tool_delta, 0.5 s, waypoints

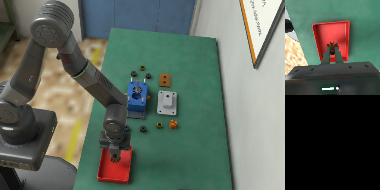R -37 1093 652, 0 100 0, 100 0 -8, 13. Base. Camera 1175, 5 75 66, 100 -6 0

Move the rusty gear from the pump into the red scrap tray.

R501500529499501500487
